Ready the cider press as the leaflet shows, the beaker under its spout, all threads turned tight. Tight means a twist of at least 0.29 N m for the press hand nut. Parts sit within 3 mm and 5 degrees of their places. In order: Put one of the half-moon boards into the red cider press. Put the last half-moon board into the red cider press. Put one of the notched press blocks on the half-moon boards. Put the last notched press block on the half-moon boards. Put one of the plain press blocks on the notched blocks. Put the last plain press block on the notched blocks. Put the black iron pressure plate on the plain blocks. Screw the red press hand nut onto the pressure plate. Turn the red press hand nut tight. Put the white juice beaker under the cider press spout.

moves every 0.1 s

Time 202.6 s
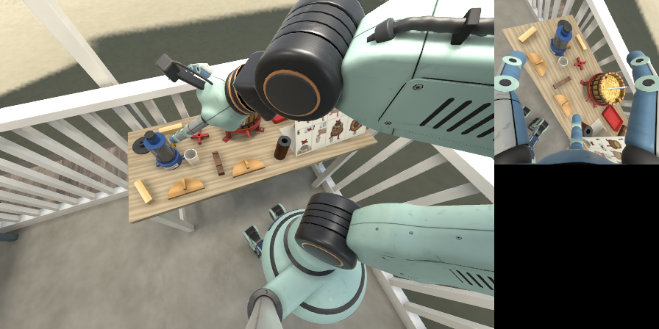C562 R474567315442567546558494581142t500418647i571541647m429541647e585519242

hold
B501498497
B504492489
B507484478
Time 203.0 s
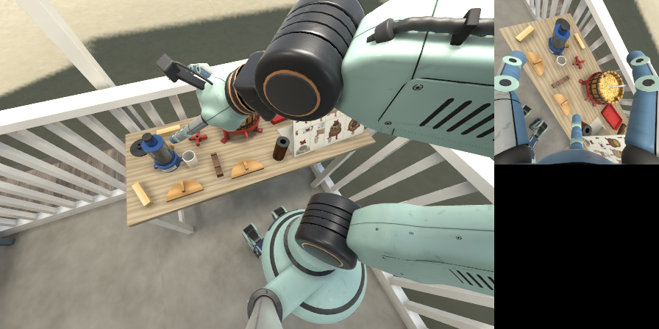C562 R474567315442567547558494581142t500418647i571541647m429541647e585519242

B510477468
B512472462
B513468458
B513468457
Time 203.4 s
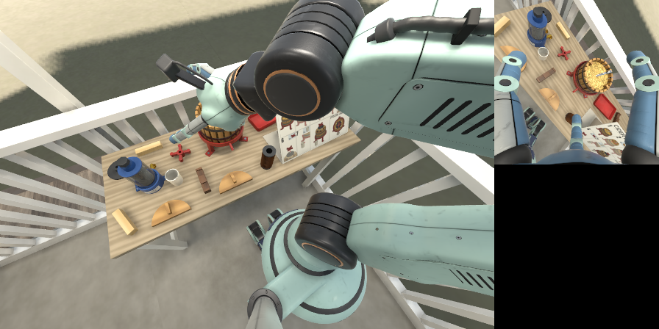C562 R474567315442567546558494581142t500418647i571541647m429541647e586519242

B513469458
B511473463
B509480472
B506487481
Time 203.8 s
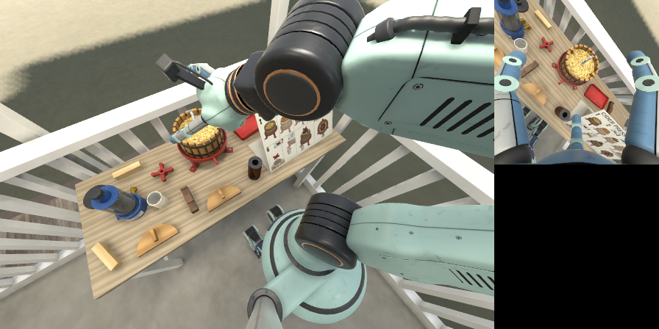C562 R474567315442567546558495581142t500418647i571541647m429541647e585519241

hold
hold
hold
hold
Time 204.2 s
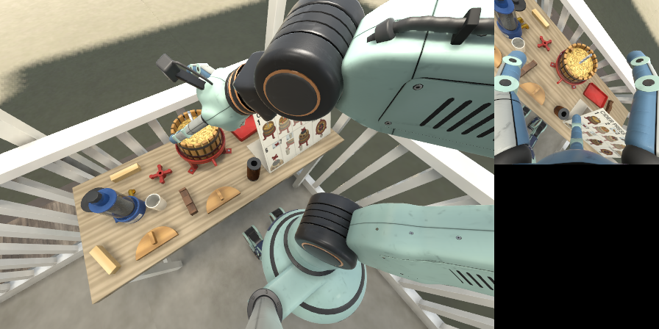C562 R474567315442567546558494581142t500418647i571541647m429541647e585519242

hold
R495505498501495498500t500504500i496498500m504498500
R488512493503490495500t500512500i490494500m510494500
R479521488505483491500i490494500m510494500
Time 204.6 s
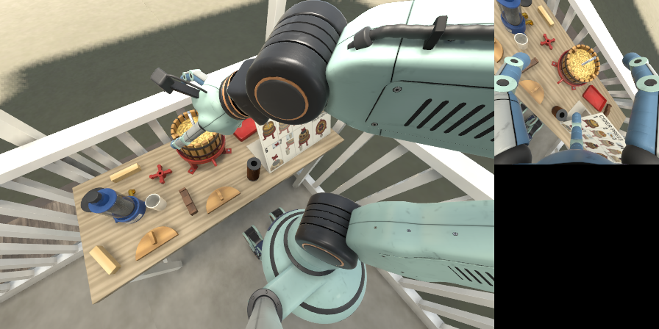C562 R471571313441569542549489587132t500426647i564537647m436537647e584518244

R472529483507476489500t500510499i491495499m509495499
R469533480509472488500t500507500i491495500m509495500
R468535478509470487500t500506500i490495500m510495500
R467535478509470487500t500505500i490494500m510494500
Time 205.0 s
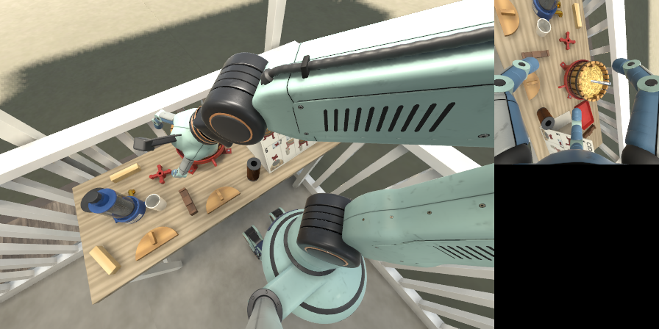C562 R457586304441576527506471595108t500435647i553531647m447531647e573512256

R466535478510470488500t500506500i490494500m510494500
R467537477510469488500t500507500i490494500m510494500
R468537476509469488500t500508500i490494500m510494500
R468537476509469488500t500508500i490494500m510494500
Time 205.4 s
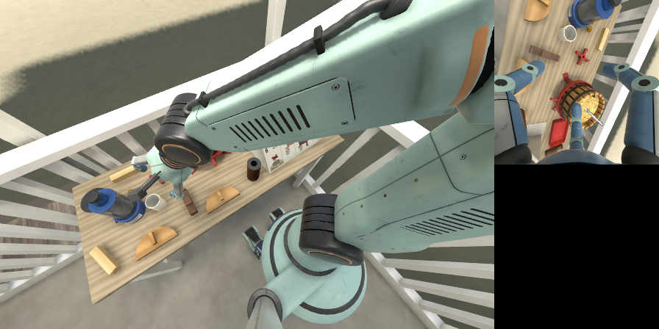C562 R443602294447584513458460582085t500444647i541524647m459524647e553507268

R469538477509469488500t500509500i490494500m510494500
R469538477508468488500t500509500i489494500m511494500
R469538477508468488500t500509500i495497500m505497500
R470538477507468488500t500512500i495497500m505497500
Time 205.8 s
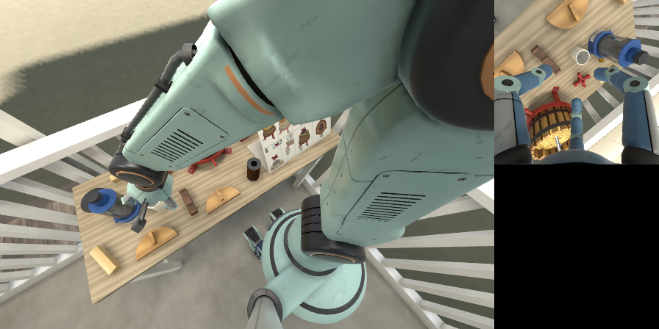C562 R430619284461592503419464546063t500455647i532518647m468518647e527509274

R471539477507468488500t500512500i497498500m503498500
R470540477507468488500t500502500
R471540476506467488500t500506498i489494496m511494496
R472540476505467488500t500504500i499500500m501500500
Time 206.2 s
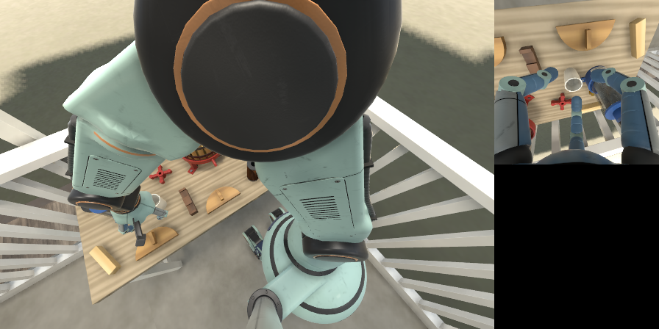C562 R417637273480598497402480497047t500463646i525514645m475514645e500518275

R472541477505467488500t500510498i491495497m509495497
R474539478505469489500t500515496i486492494m514492494
R477536479504471491500t500500501i504502501m496502501
R483527484503478494500
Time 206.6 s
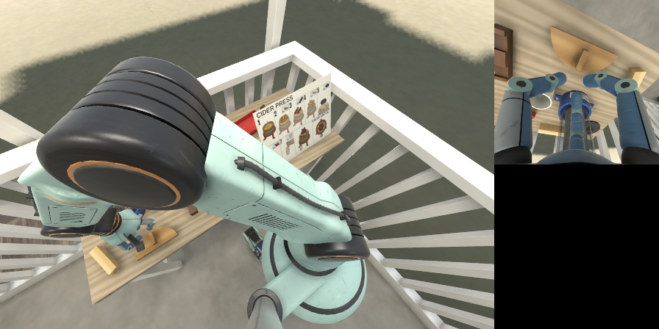C562 R408652265496600498410496457026t500475644i517510642m483510642e477534271

R489518490502486496500t500492503
R495509495501493498500
hold
hold
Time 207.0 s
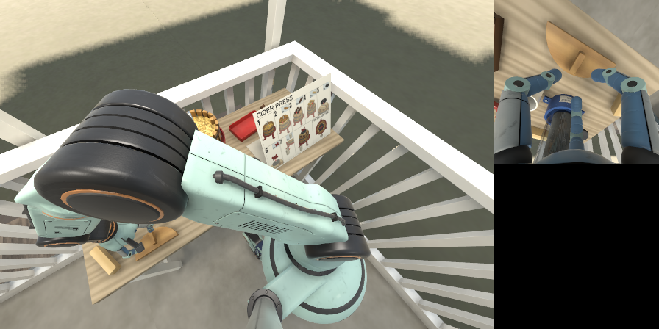C562 R405657262500600500417500445049t500467647i528516646m472516646e472539268

hold
R500506499
R500513498
R500522498
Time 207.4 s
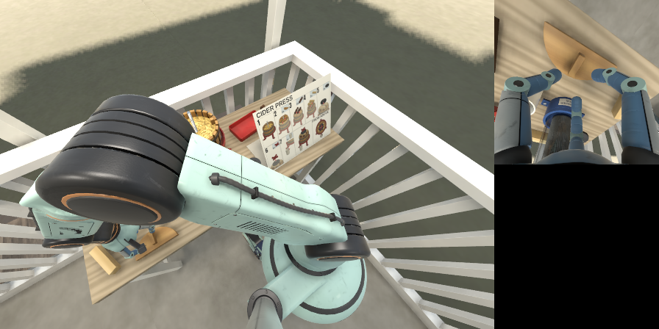C562 R405661261500600500416500445049t500467647i528516646m472516646e470541268

R501528498
R501527498
R500523499
R500517499
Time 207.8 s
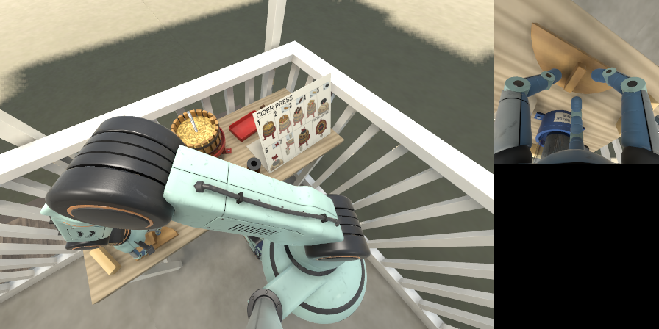C562 R405671261500600500416500445050t500467647i528516646m472516646e466547268

R500511500
R500505500
hold
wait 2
Rt500507500i495497500m505497500
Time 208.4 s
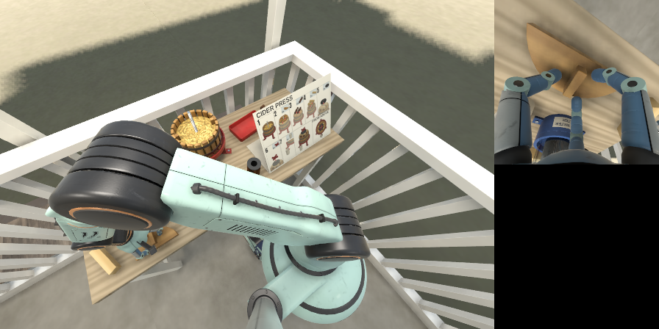C562 R405674260500600500416500445050t500467647i528516646m472516646e464548268

Rt500513500i490494500m510494500
Rt500513500i490494500m510494500
Rt500513500i489494500m511494500
Rt500506500i489494500m511494500
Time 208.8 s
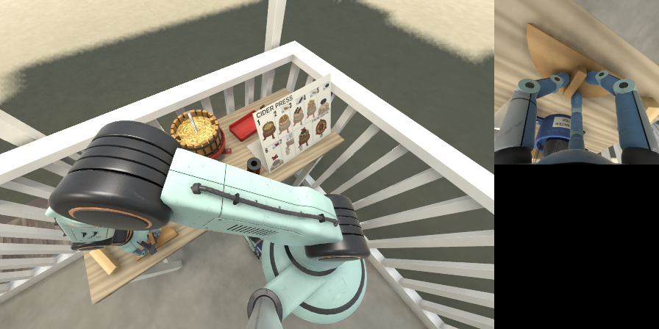C562 R405674260500600500416500445028t500479647i520511647m480511647e465548268

Rt500502499i499499499m501499499
Rt500510494i490493493m510493493
Rt500520488i480487484m520487484
Rt500526484i474483479m526483479
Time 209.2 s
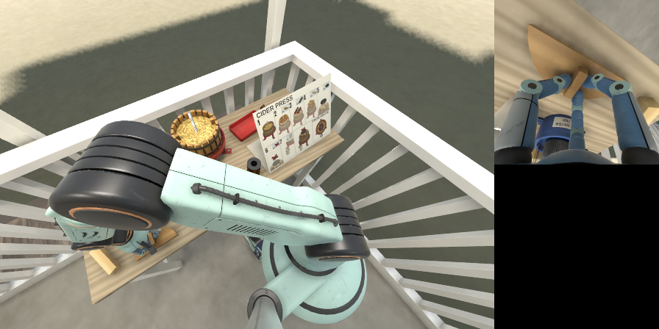C562 R405674260500600500416500445012t500484646i510508643m490509643e465549268

R500495500i480484484m520484484
R500488500t500526484i485483487m514483487
R500477500i486483488m513483488
R500470500499500500500i487482488m513482488
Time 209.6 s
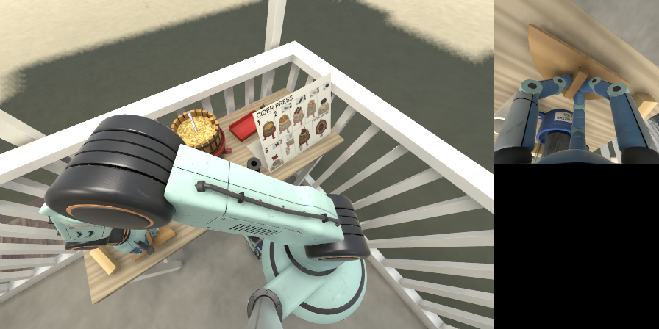C562 R405669261500600500416500445008t500484645i506508642m494508641e467545268

R500471500
R500478500
R500488500i488481488m512481488
hold
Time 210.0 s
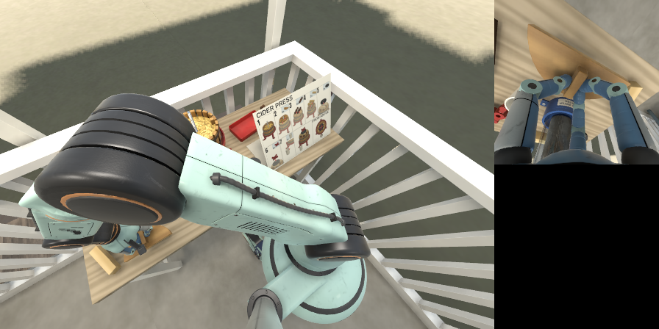C562 R405659260500600499416499445008t500484646i506508642m494508642e471540268

hold
Ri489481488m510481488
R501499501500501500500
R503495506500506500500
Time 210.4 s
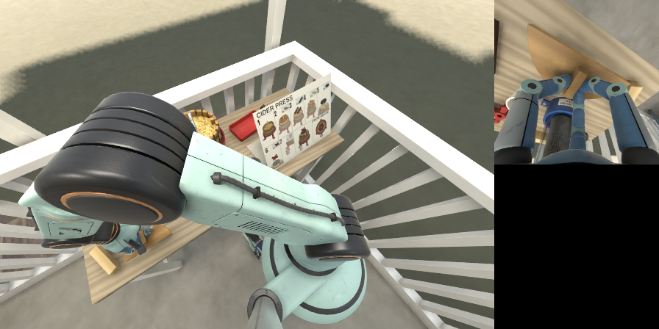C562 R406659261500600499415500447007t500484646i506507642m494508642e471540268

R507491513500513500500i490480488m509480489
R513484524500523499500
R517477533500532499500t500527483i491480489m508480489
R520474538500537499500
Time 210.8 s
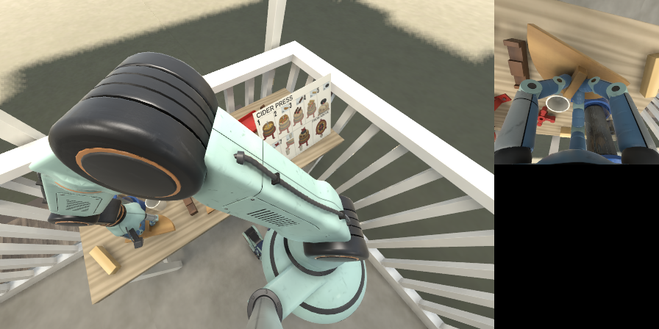C562 R410653270500600499403500476007t500483646i506507642m494507642e477534273

R522473539500540499500i492480490m507480490
R523472540500541499500
R523472539501540499500t500528482i494479489m506479490
R523472539501540499500
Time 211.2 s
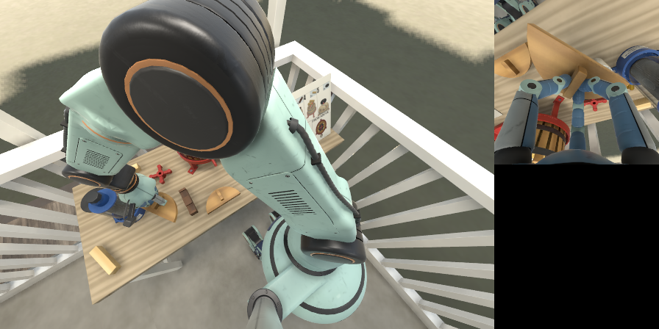C562 R420640288500600499407500537007t500483646i506507642m494507642e489525280

R523473538500540499500i495479490m505479491
R522473539500541500500
R523473540501542500500
R524475540501543500500
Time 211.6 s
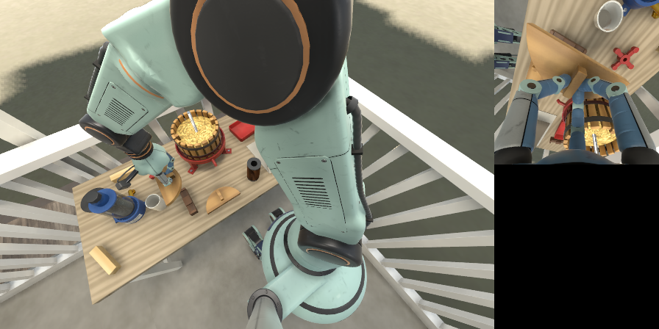C562 R432627307499600499453500588007t500483646i506506642m494506642e501519284

R524478541500544500500
R524481543500546499500
R524485544500546499500
R525491545500548499500
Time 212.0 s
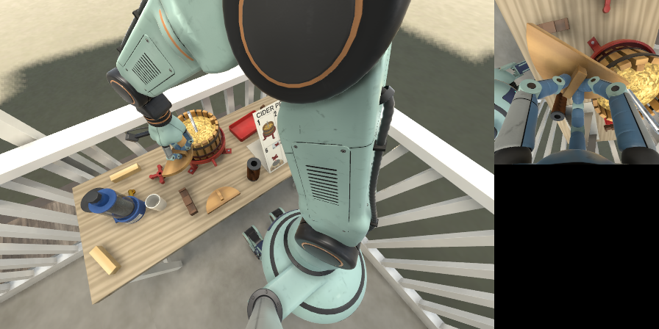C562 R443620327498600499522502598007t500483646i506506642m494506642e510516287

R525495545499548499500
R523499544499546499500
R519502541500541499500t500529481i496480491m504480491
R514503532501531499500
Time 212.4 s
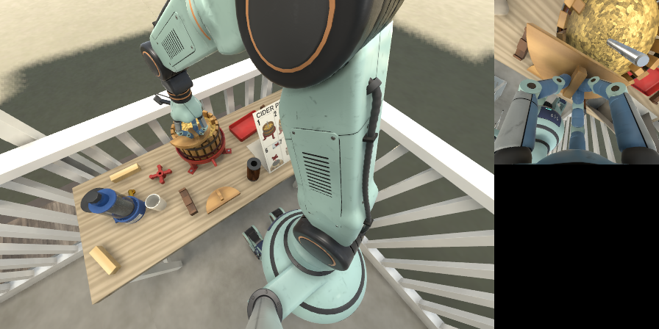C562 R452619343498600498573503568007t500483646i506506642m494506642e512518293

R509503521501520500500
R504501510501510500500
hold
hold
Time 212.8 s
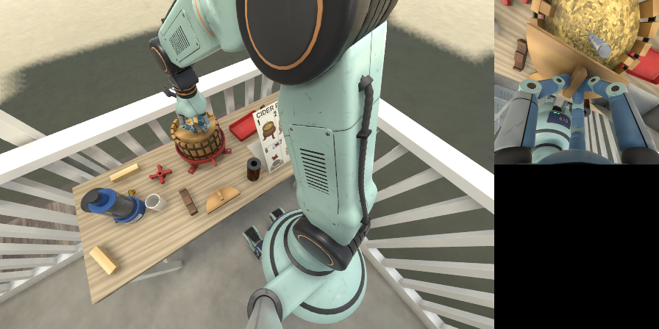C562 R454620349498600499585502553007t500483646i506506642m494506642e511519295

hold
R500500500
Rt500530480
R500501500502499501500
R499503501506499504500
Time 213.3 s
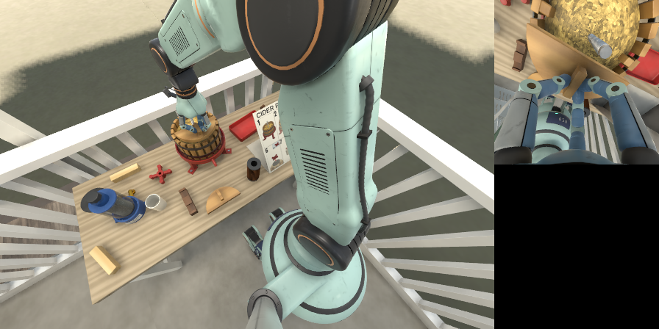C562 R454620349498600500585502553007t500483646i506506642m494506642e512518295

R498504502509499506500
R498505503510499507500
R499506503508499506500
R499506501505500503500
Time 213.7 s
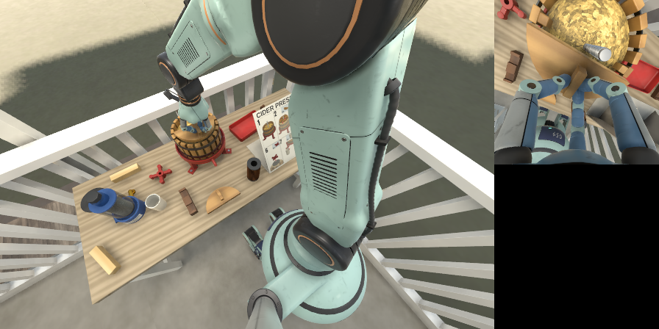C562 R453622351489599512584503555007t500483646i506506642m494506642e515516292

R500506500
R501506499
R501505499t500530479i497480492m503480492
R500505499499499500500
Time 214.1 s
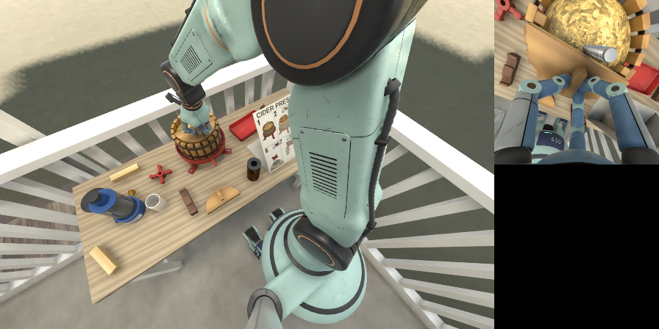C562 R453625351488598515584502555007t500483646i506506642m494507642e514516292

R500506500497499499500
R499507502495500497500
R498509503493500495500
R498510503491500494500
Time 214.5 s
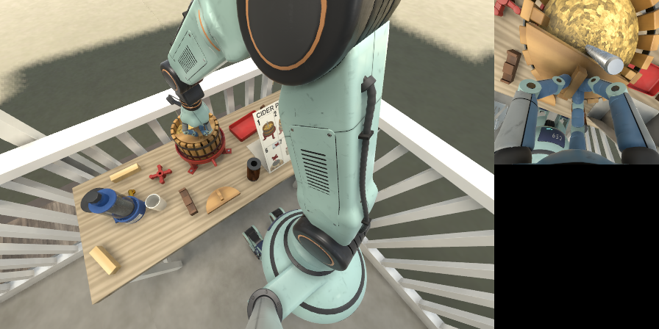C562 R453629351492599508583503555007t500483645i506507643m494507642e511519296

R498510503493500495500
R498509502496500497500
R499506500
R500502500
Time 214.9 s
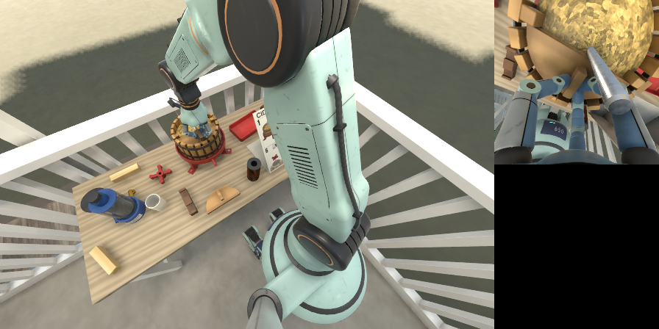C562 R452632352497600501584502555007t500483645i506506642m494506642e507523300

R501500500500500500500
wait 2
Rt500517491i497491496m503491496
Rt500501500i499500500m501500500
Rt500498500i502501500m498501500
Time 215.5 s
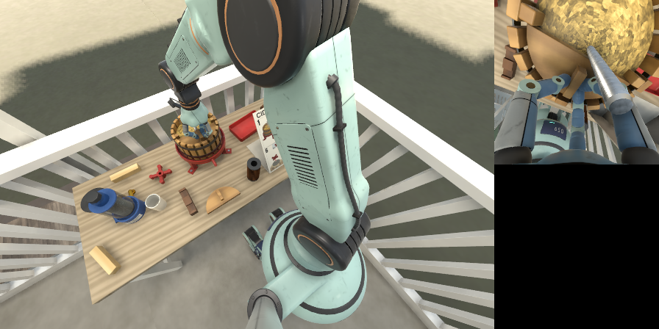C562 R452632352497600501584502555009t500481646i507507643m494507643e507523300

Rt500496500i504502500m496502500
Rt500491499i512505501m488505501
Rt500489500i517506503m483506503
Rt500494500i514505503m486505503
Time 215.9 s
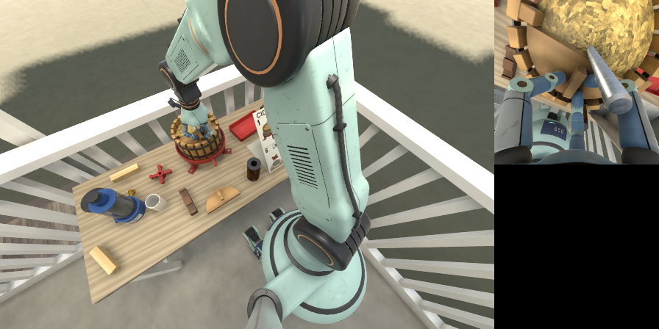C562 R452632352497600501584502555031t500472646i519512645m483512644e507523300

Rt500499501m492503503
R500498499i503501501m492503503
R500494499m491503503
R501483499m491503503
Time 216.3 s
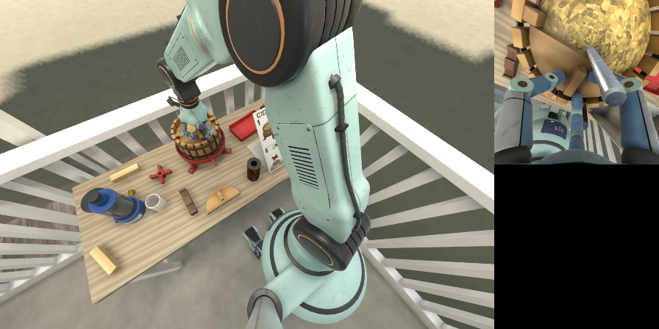C562 R452631352497600501584502555038t500472647i524514646m478514646e507523300

R501470500i500500501m493502502
R501461500m499500500
R500456500m502499499
R500460500m503499499
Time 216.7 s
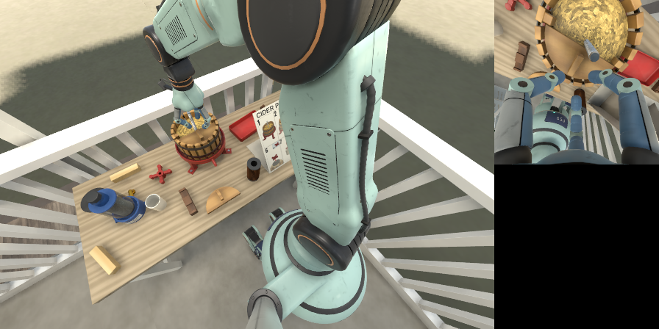C562 R452613352497600501584502555041t500472647i524514647m474515647e512518295

R500471500
R500484500
Rm501500500
R500499501
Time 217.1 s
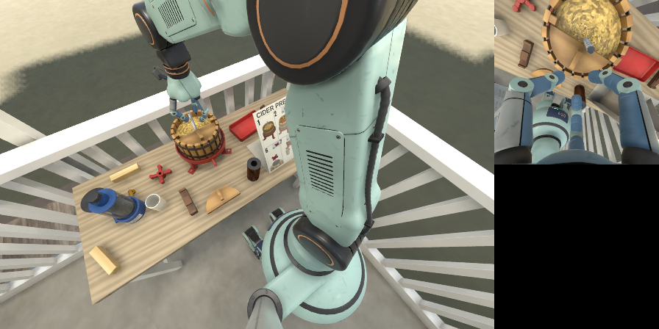C562 R453607352497600501584502555040t500472647i524514647m475514647e514517293

hold
hold
R502505494t500495500i505503500m496502500
R504510487
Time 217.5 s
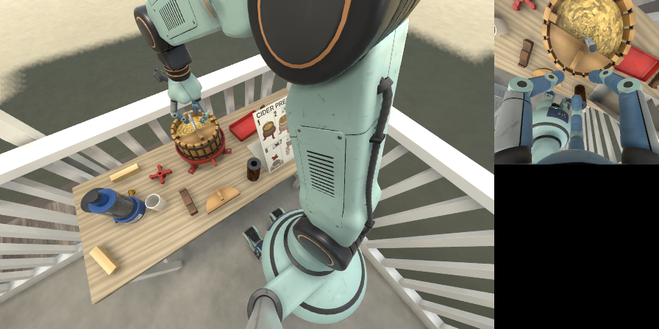C562 R453607351497600501584502555041t500471647i525514647m475515647e514517293

R507517478500500499500i504502500
R511524470
R512529466501501499500
R513530464501501499500
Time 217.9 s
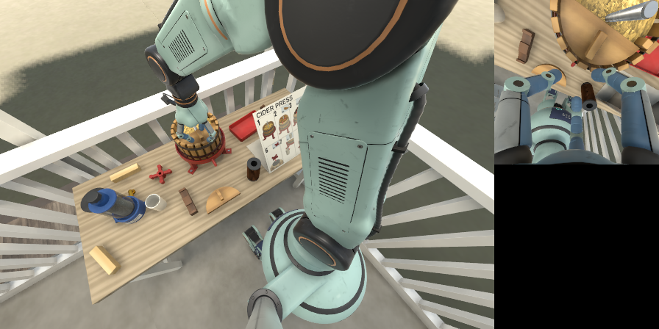C562 R458619337499600502584500554049t500467647i528516647m472516647e517514288

R513532464
R512534466500500499500
R511536469
R510537471
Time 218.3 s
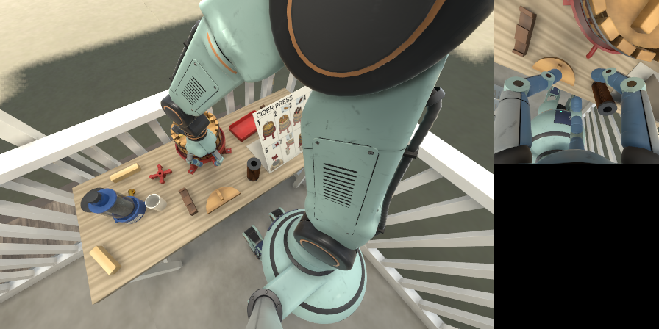C562 R462633324500600502584499554050t500467647i528516647m471516647e517513285

R510539471
R509539472499499500500
R509537473
R509534475498499500500
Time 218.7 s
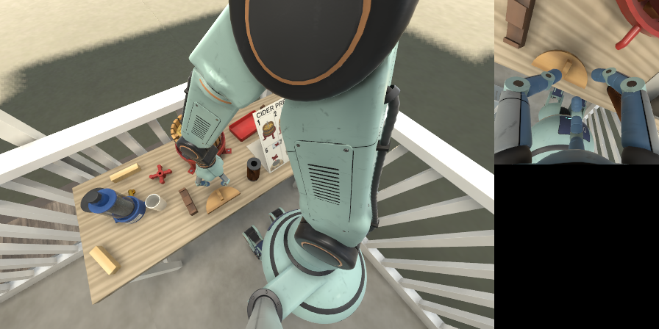C562 R466650311500600502584499555050t500467647i528516647m471516647e511516287

R507525481
R505516488499500500500
R503508494
hold
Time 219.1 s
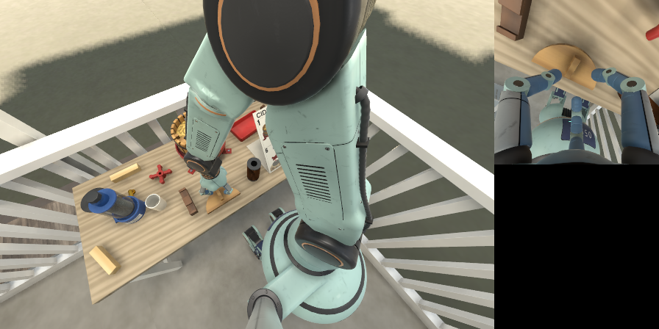C562 R469658305500600500583500555050t500467647i528516647m471516647e506519289

R500500500
hold
R500501500
R500506500
R500512499
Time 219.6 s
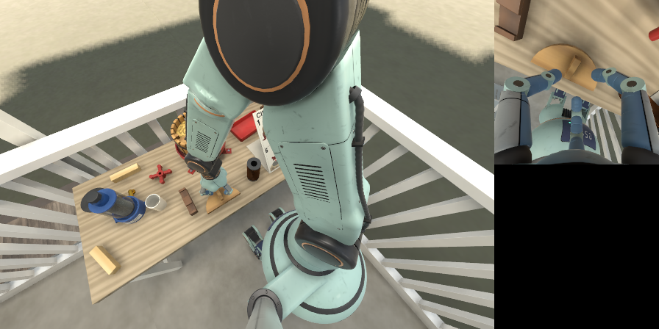C562 R469659305500600500583500555050t500467647i528516647m471516647e505519290

R500520498
R500526498
R499526498
R499522499
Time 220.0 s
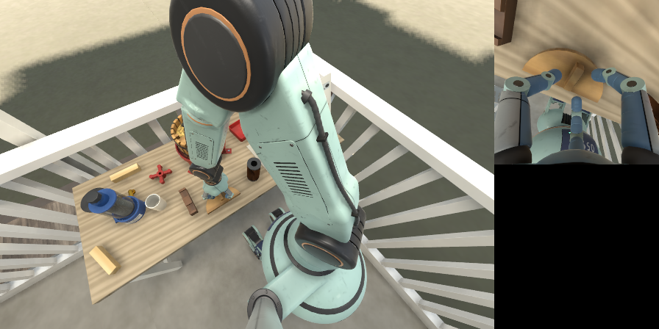C562 R468671304500600500583500555050t500467647i528516647m471516647e497525294

R500516500
R501511500
R500505500
hold
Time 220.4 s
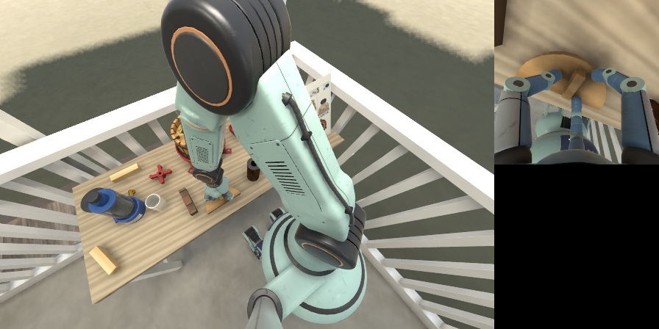C562 R469675304500600500583500555049t500467647i528516647m471516647e493529296

R500500500
hold
Rt500506500i494497500m506497500
Rt500512500i489494500m511494500
Rt500512500i489494500m511494500
Rt500512500i489494500m511493500
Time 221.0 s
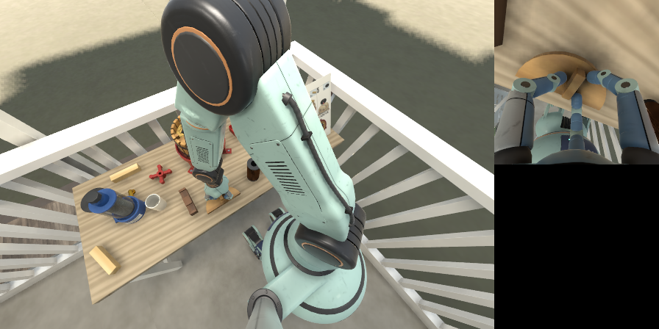C562 R469675304500600500583500555031t500477647i520512647m479512647e493529296

Rt500507500i494497499m506496499
Rt500507497i490494495m510494495
Rt500515491i481488487m519489487
Rt500524485i473483479m528483479
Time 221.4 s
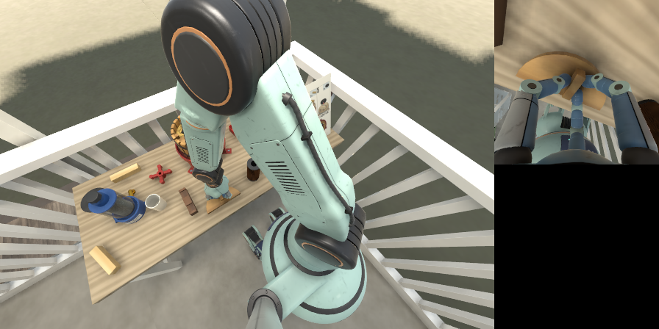C562 R469675304500600500583500555013t500483646i510508644m490508644e493529296

R500499500t500525485i478484482m522484482
R500495500t500526485i483484486m516484487
R500489500t500526484i484483486m515484487
R500478500m514483487
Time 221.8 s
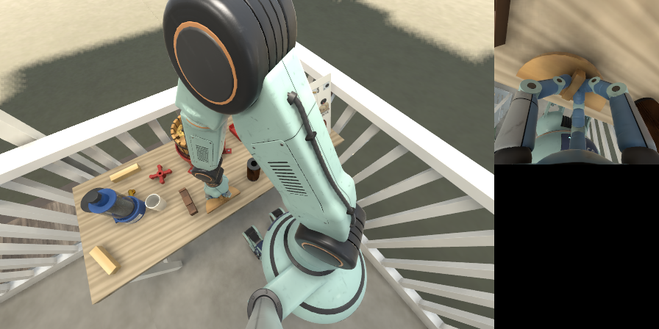C562 R469673304500600500583500555007t500483645i506507642m495507642e495527295

R500469500i485482486m514482487
R500471500
R500477500
R500488500i486482486m513482487
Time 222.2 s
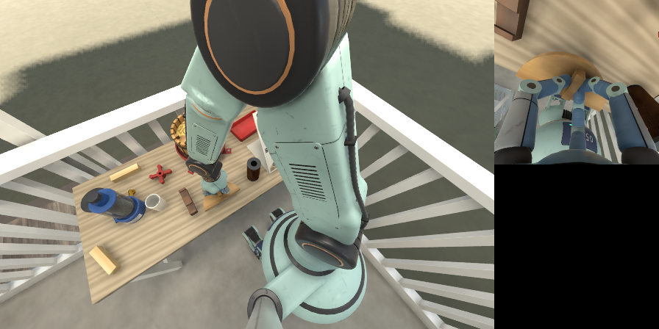C562 R468660304500600500583500555007t500483646i506507642m495507642e504520290

hold
Rm512481487
Ri487481487m511481488
R499499501
R498493504
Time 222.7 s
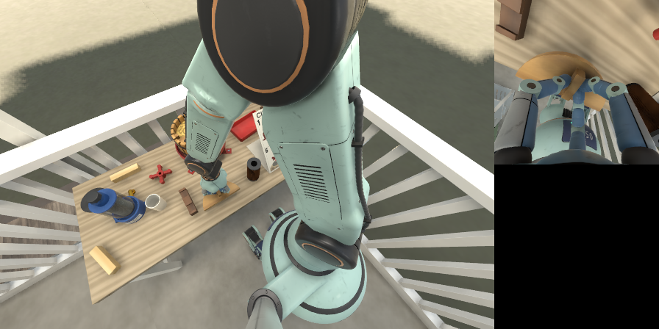C562 R468659305500600500583500555007t500483646i506507642m494507642e505519289

R497485509501500499500i489481487m510481488
R495474517501501499500
R492465523t500527483i490480488m509480489
R491459526499501500500
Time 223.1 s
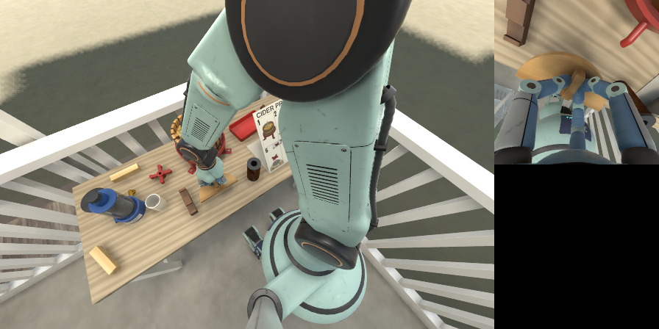C562 R466649311501600501584499555007t500483646i506507642m494507642e511516287

R490456527
R490456529499501500500i491480489m508480490
R490457530
R490458532499501499500
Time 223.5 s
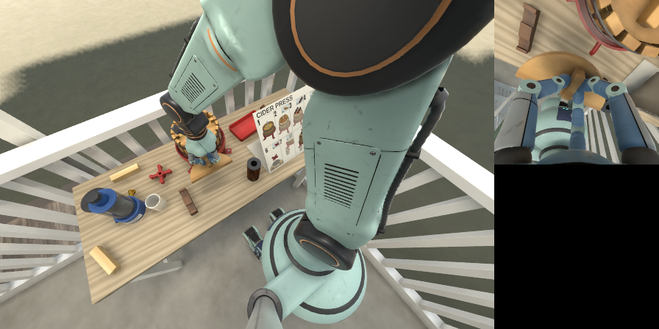C562 R462629324500600499584500554007t500483646i506506643m494506643e518513285

R491459533t500528482i492480489m506480490
R490461535
R490463537i493480490m505479490
R488466539500501501500
